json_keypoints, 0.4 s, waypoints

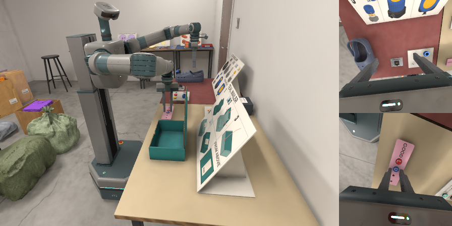R 464 -222 855, -1 -17 -99, 99 15 -3, 29. L 627 242 1030, 0 0 -100, 0 -100 0, 128. Base. Camera 599 -1239 1367, -11 88 -46, 99 10 -4
{"right": {"points": [464.4, -202.5, 973.3, 439.5, -226.0, 855.7, 487.7, -218.6, 854.2]}, "left": {"points": [627.2, 242.0, 1150.3, 627.1, 168.0, 1030.3, 627.0, 316.0, 1030.2]}, "base": [0.0, 0.0, 0.000]}

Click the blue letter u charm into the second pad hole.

{"right": {"points": [464.8, -219.2, 973.5, 440.8, -223.3, 853.5, 488.9, -215.5, 853.5]}, "left": {"points": [627.7, 241.7, 1150.0, 627.6, 167.8, 1029.9, 627.5, 315.8, 1030.1]}}
